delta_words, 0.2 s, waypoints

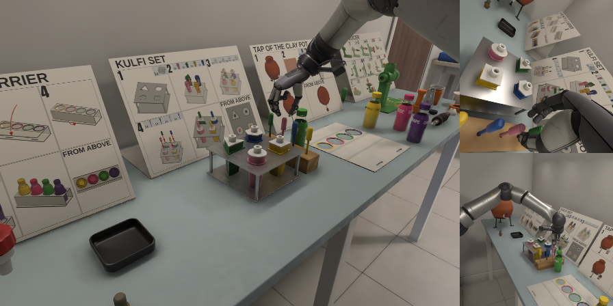R 153 263 757, 0 100 0, -99 0 -12, 23, tips 12 21 104, 20 57 106, 5 57 105, -9 34 55. Base. Camera 399, 1 46 89, 100 -2 0

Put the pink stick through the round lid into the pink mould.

R right 1 down 21 tipaway 0 close 8t500503500i500494500m500495500r500500500 B500500500
